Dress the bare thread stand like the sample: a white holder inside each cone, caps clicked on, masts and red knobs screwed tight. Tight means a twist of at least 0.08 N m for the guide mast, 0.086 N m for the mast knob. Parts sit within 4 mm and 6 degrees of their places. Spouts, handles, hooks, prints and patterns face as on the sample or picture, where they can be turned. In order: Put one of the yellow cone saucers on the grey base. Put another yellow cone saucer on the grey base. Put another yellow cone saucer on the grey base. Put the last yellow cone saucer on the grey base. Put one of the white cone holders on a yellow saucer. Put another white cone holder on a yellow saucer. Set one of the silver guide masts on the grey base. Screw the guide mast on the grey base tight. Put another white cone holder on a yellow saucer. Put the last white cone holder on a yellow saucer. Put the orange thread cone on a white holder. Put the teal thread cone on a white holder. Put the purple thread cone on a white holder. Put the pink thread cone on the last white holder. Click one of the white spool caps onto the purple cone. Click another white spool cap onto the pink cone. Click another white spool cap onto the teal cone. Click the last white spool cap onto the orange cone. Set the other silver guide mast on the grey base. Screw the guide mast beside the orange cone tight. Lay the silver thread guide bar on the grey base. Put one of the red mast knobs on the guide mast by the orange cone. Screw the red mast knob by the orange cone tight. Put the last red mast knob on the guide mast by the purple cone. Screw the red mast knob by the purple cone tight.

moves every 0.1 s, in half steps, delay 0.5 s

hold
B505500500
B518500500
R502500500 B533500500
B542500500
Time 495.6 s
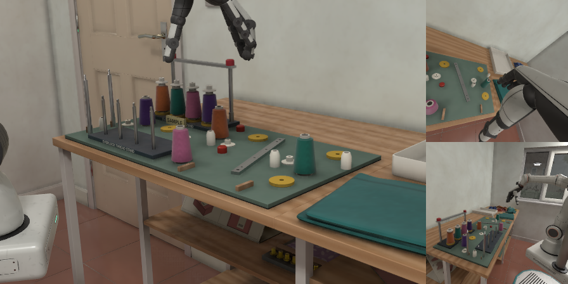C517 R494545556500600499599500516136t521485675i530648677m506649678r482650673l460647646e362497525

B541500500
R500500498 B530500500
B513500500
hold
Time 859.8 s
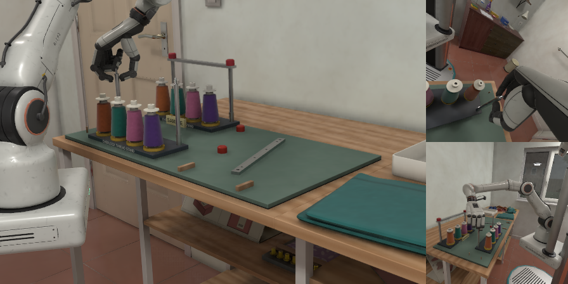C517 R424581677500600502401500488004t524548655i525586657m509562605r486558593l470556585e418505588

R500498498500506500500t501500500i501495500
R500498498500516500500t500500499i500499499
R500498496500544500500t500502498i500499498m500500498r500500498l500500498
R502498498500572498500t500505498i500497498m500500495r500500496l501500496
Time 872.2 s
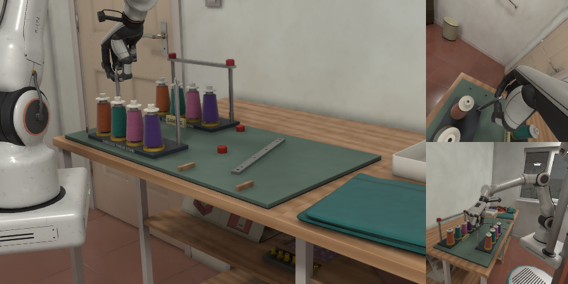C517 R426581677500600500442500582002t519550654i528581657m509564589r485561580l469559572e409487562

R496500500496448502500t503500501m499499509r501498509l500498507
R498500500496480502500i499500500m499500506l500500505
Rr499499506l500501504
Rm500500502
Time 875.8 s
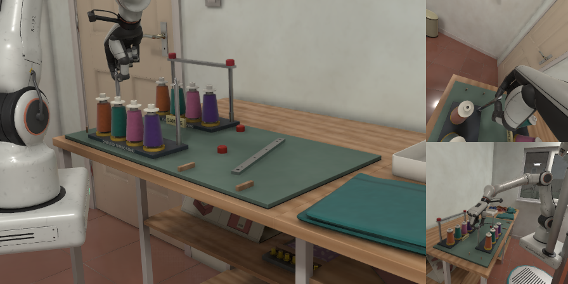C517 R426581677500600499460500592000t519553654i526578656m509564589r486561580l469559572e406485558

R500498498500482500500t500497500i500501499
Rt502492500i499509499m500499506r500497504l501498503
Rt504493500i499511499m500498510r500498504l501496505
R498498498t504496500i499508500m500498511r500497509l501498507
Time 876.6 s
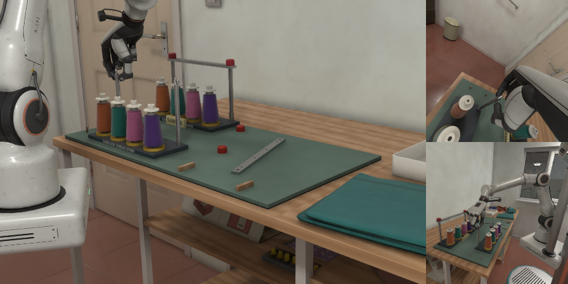C517 R426580677501600500442501582008t520545654i525587656m509563593r486559582l469558574e408487562

R507436493500508500500r500500503l501500502
R518432484498518502500r500500503l501500503
R544454462498534504500
R570482442497550506500r500499501
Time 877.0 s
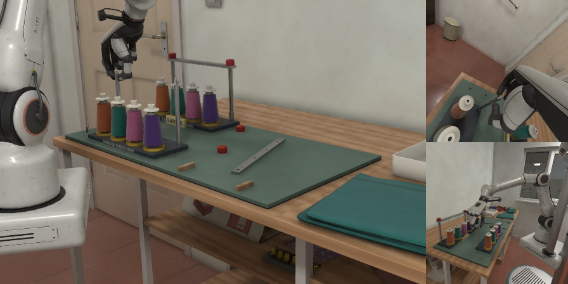C517 R426580677500600500442501582014t524542654i525592657m509561604r486558589l469556580e408487562

R581498430497556508500
R581500430497556508500
R581500430497556506500
R583500430500558504500
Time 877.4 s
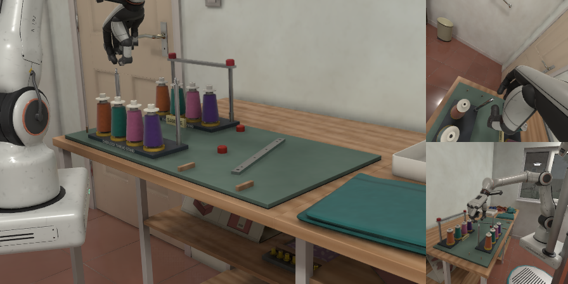C517 R428567674499600499450500587019t524538654i524596656m509561605r486558593l470556584e407486557

R581500430500556504500
R581500428499556506500
R581500428499556506500
R581502428500556504500
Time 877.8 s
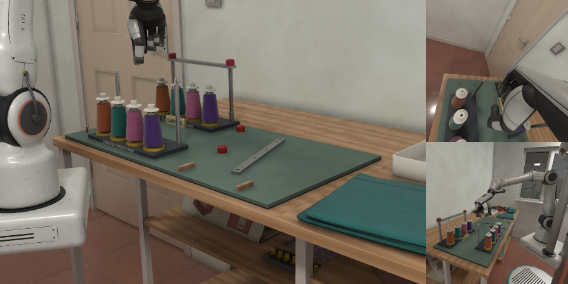C517 R445566660492600499490500599019t524538654i524596656m509561605r486557593l470556584e403482545

R579508427502558504500
R579514427502558504500
R575526431502558502500
R573538433502560502500
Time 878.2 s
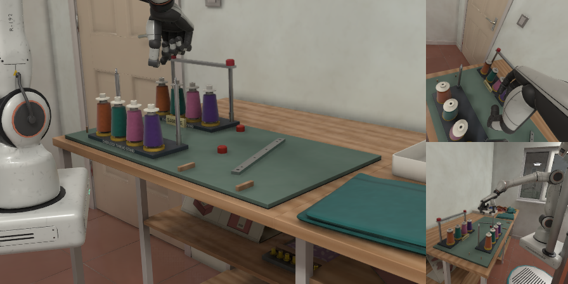C517 R463566645487599505532500595019t524538654i524596656m509561605r486557593l470556584e398481535

R566550438504558502500
R562556442504556500500
R551558449502552498500
R544554456502546498500
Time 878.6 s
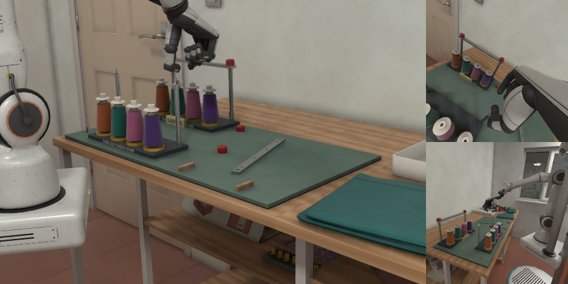C517 R480568630486598513569500572019t524538654i524596656m509561605r486557593l470556584e393481530

R542552458502542498500
R540548462502538498500
R538546463502538498500
R536544463502538498500
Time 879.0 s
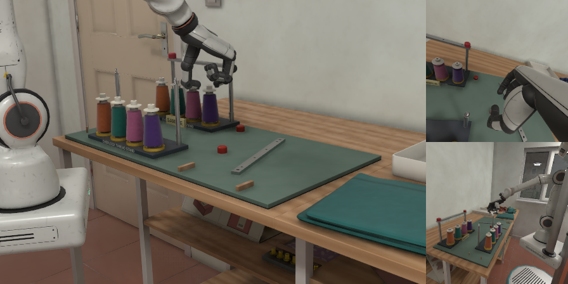C517 R494579618490597523593501537019t524538654i524596656m509561605r486557593l470556584e393481529

R536544463502536498500
R536544465502536498500
R536546465502538498500
R540552462504542496500
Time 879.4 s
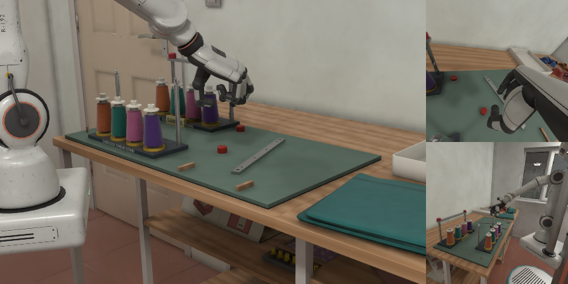C517 R503590610497596528600501507019t524538654i524596656m509561605r486557593l470556584e396481532

R542556460504544496500
R531552471502532496500
R513540485500516496500
R503524494498506498500
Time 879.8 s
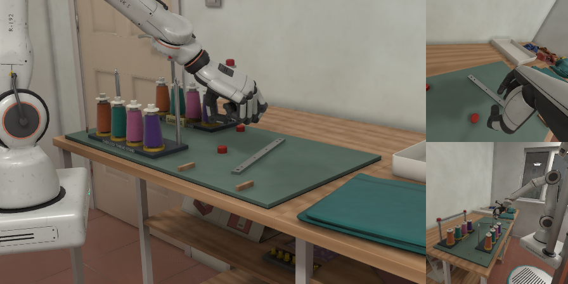C517 R511599602505595530598501480019t524538654i524596656m509561605r486557593l470556584e402481536

R500510500
R500502500
R498500498
R498500498500502500500
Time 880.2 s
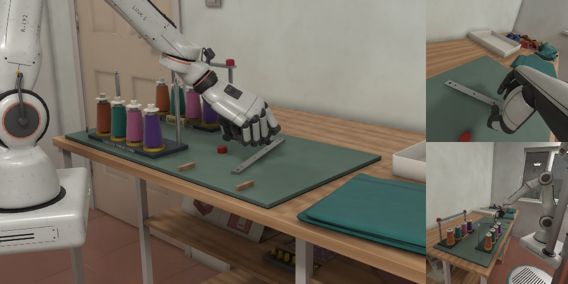C517 R519611595515594531589501455019t524538654i524596656m509561605r486557593l470556584e413484544

hold
R500498500500500500500
hold
hold
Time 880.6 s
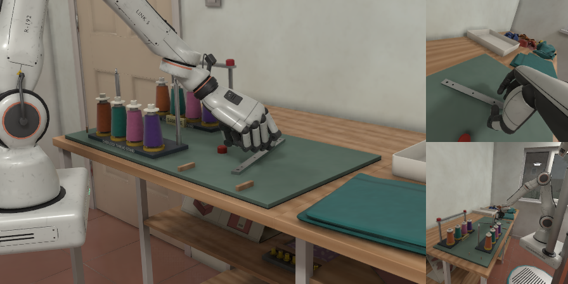C517 R519613595515594530589500454019t524538654i524596656m509561605r486557593l470556584e414484545

R504508502
R511516509
R517522512
R515524510
R509522507
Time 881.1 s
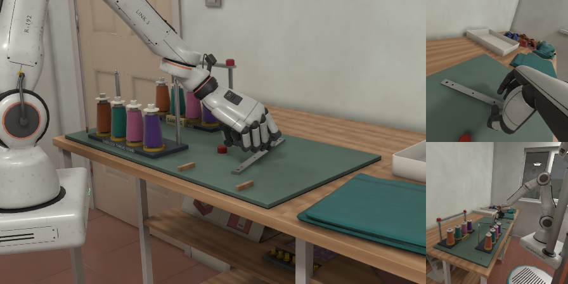C517 R519613595515594530588500453019t524538654i524596656m509561605r486557593l470556584e415484545

R504518502
R500510500
hold
hold
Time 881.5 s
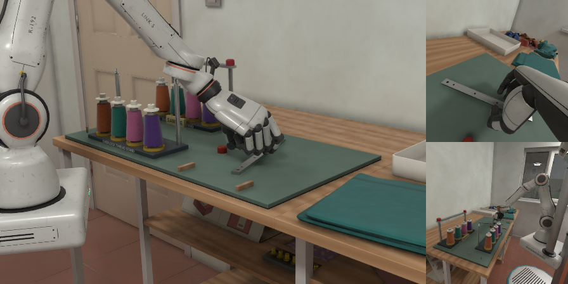C517 R522616597515594530589500454019t524538654i524596656m509561605r486557593l470556584e418485547

Rt500502500i500498500
Rt500505500i500495500
hold
Ri500495500
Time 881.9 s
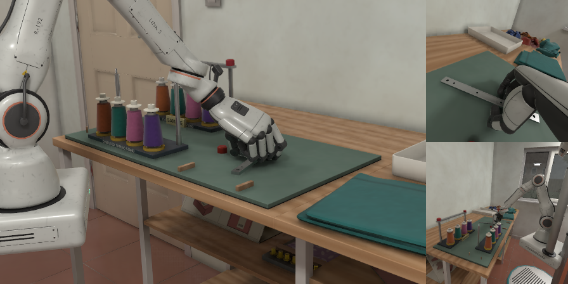C517 R523620598515594530589500454019t524538654i524596656m509561605r486557593l470556584e422487550

Ri500495500
Rt500501500i500495500
Rt500502500i500495500
Rt500503500i500495500
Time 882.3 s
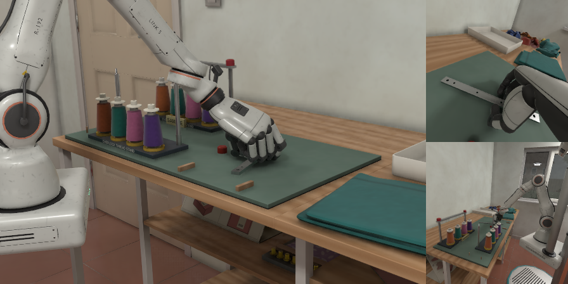C517 R523620599515594530589500453015t524541654i524593656m509561605r486557593l470556584e422487550

Rt500504500i500495500
Rt500499500i500495500
R500498498t501502499i501497498
Rt501508496i501492495m500501497r500501497l500500497
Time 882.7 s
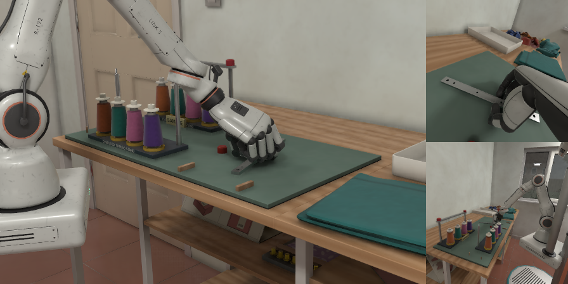C517 R523620598515594530589500453010t524543654i525587657m509561605r486557593l470556584e422487550

Rt502515494i503488493m500500495r500500496
Rt502516493i503487493r500500496l501501496
Rt502518493i503485493m500500495r500500496l501501496
Ri502485492m500500496r500500496
Rm500500496r499501496l500501497
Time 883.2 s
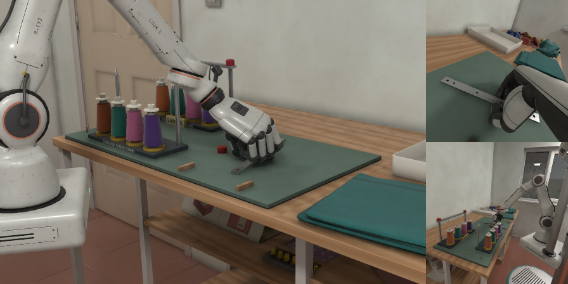C517 R523620598515594530589500453007t524544655i525582657m509561605r486557593l470556584e422487550

Rm500500496r499501496l500501497
hold
Rm500500496r500501496l500501497
hold
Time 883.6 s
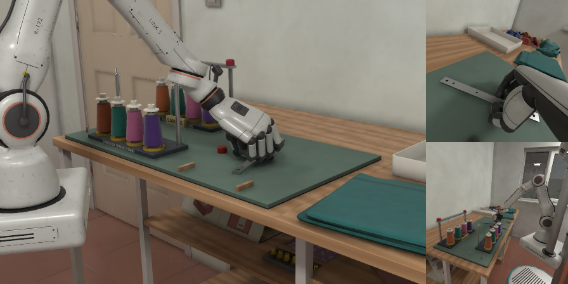C517 R523620598515594530588500453005t525545655i527582657m509562598r486557588l470557579e422487550

Rm500501497r500501497l500501497
R498494498504502496500m500502498r500502498
R498486496509502495500
R498480496511500495500
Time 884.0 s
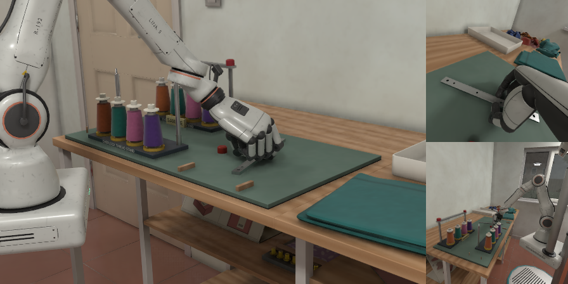C517 R523620598515594530589500453005t524546655i526582657m509562594r486558584l469558576e422487550

R500478498511500495500
R498480498511500495500
R498480498511500493500t501514494i502488494m500501499r499502499
R498480496511500493500t501509496i501492497m500501498
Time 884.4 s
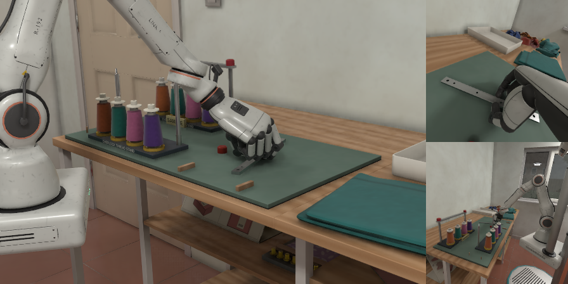C517 R523620598516594531588500453006t524546655i526582657m509563590r486559580l469559572e422487550

R498482496511500495500i501493497m500500499
R498476496511500495500i501492496
R496470496509500495500t501511495i502490495
R498460498502500498500t501512494i502489494
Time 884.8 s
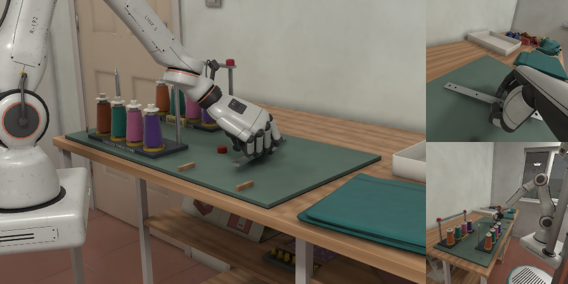C517 R523616599520590538588500453006t524546655i526582657m509564590r486560580l469559572e419485547

R502448500496500502500t502514493i503487493
R502442500494500503500t502516493i503486492
R498442500493500505500t502517492i503484491
R493438505493496505500
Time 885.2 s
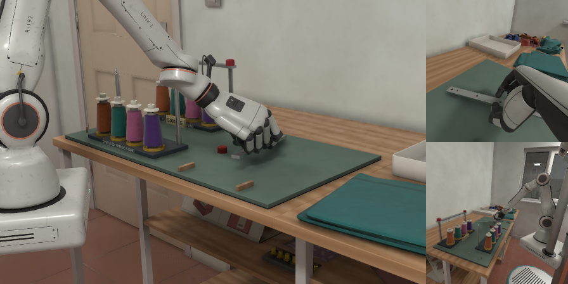C517 R523612599524586545588500453006t524546655i525582657m509564588r485562579l469559572e416484544

R487438509494492503500
R474440518496484502500
R461442524500476500500
R455448528502472498500
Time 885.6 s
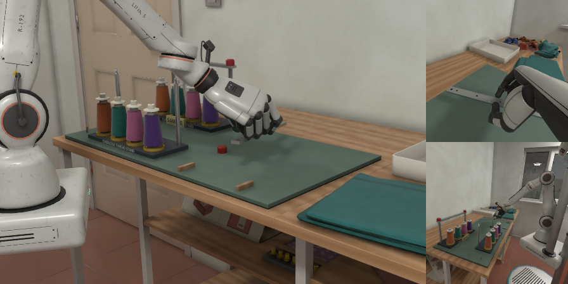C517 R523602598524587543588499453006t525546655i526582657m509564588r485562579l469559572e409482540

R451454529504470500500
R451458531504470500500
R451458531504470500500
R451460533504468500500
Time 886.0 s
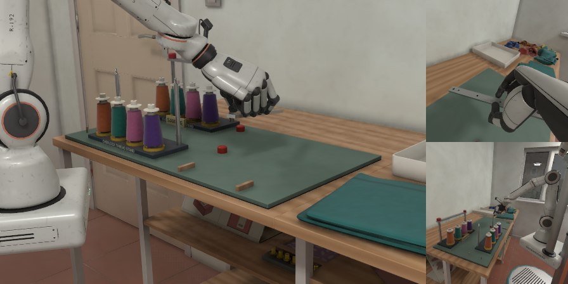C517 R520589601519589541591500458006t525546655i525582657m509564588r485562579l469559572e402481536

R449460533506468501500
R448464535506470501500
R446468537504470500500
R444472537504468500500
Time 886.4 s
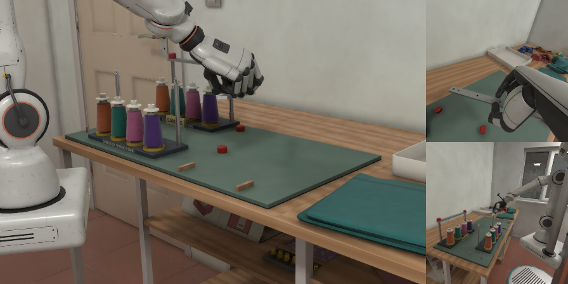C517 R510579608511588545597499477006t525546655i525582657m509564588r485562579l469559572e392481529

R444474537506468503500
R444480537506470503500
R442482541506470503500
R440486540504470502500
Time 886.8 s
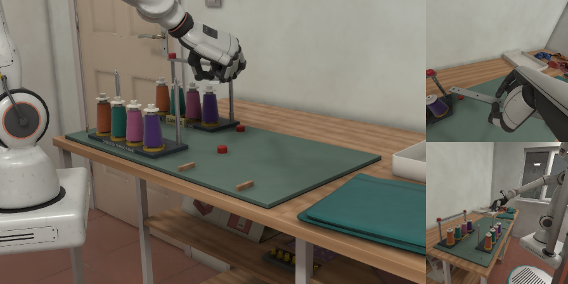C517 R499570615501587549600499499006t525546655i525582657m509564588r485562579l469559572e385482524

R442486541504470502500
R442488541506470503500
R442488541506470505500
R442488541504470504500
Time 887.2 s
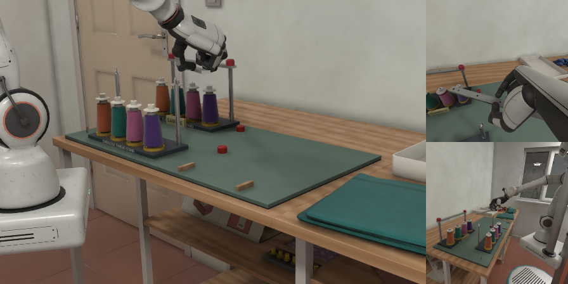C517 R485565625489586550597499524006t525546655i525582657m509564588r485562579l469559572e382482521

R442488541504470504500
R442490541504470504500
R442490541504470504500
R457506530504478504500
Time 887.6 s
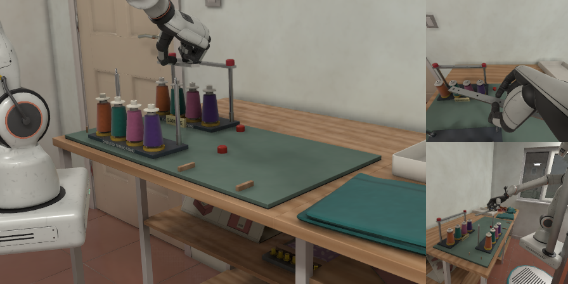C517 R473562633479585548591499542006t525546655i525582657m509564588r485562579l469559572e382482520

R474520516504488502500
R487520505502494502500
R494508501
hold
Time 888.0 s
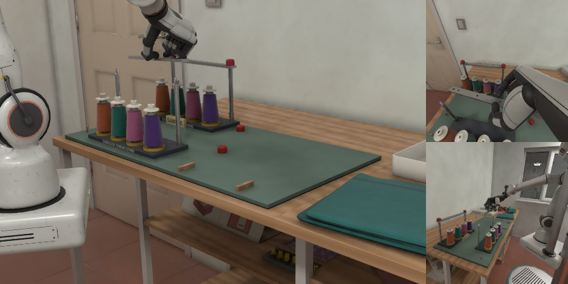C517 R460560642467584544579499561006t525546655i525582657m509564588r485562579l469559572e385482522

R500500496t500517491
hold
hold
hold
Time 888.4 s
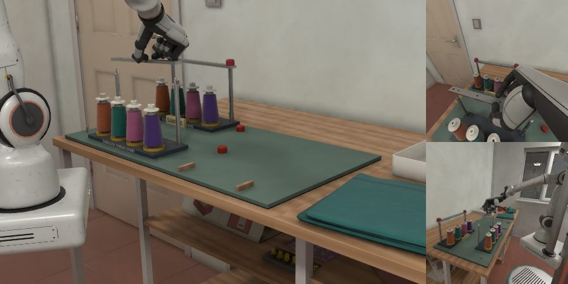C517 R453562647461583541572499570006t525546655i525582657m509564588r485562579l469559572e388481524

R498506498502498500500
R498516496504498498500
R500520496506498497500
R500516496506498499500
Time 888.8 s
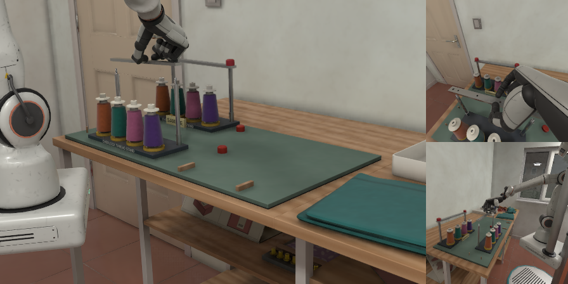C517 R453563647461582541572499570006t525546655i525582657m509564588r485562579l469559572e388481524

R500508496
R500502496
hold
hold
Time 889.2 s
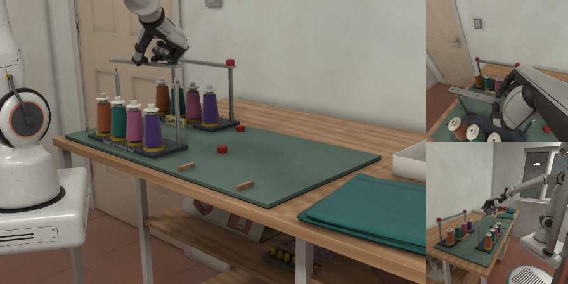C517 R453565647461582542571498570006t525546655i525582657m509564588r485562579l469559572e388481525

R498500498498504498500
R498502498498504496500
R498502498498502496500
R498502498
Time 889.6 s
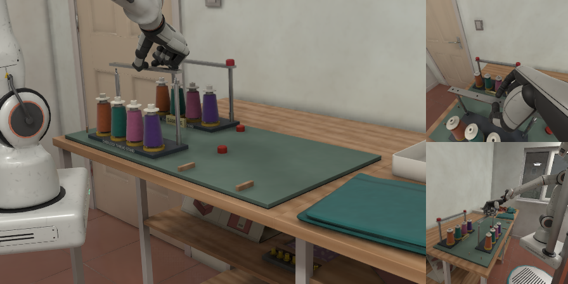C517 R453567647461581543570496571006t525546655i525582657m509564588r485562579l469559572e389481525

R498504498
hold
R500504496
R500504496
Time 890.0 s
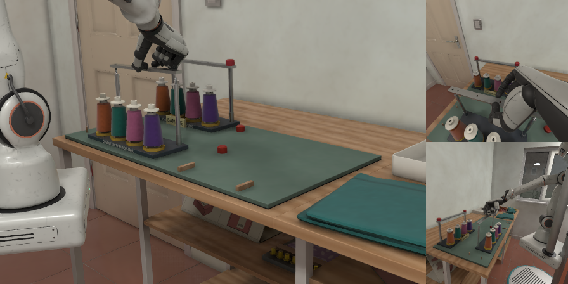C517 R453568647463582543572495570006t525546655i525582657m509564588r485562579l469559572e388481524

R500506498
hold
R500500498
hold
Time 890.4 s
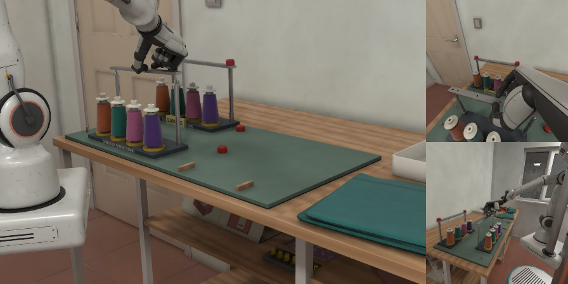C517 R453569647464583543572495570006t525546655i525582657m509564588r485562579l469559572e388481524

hold
hold
R500500498498502502500
R500502498
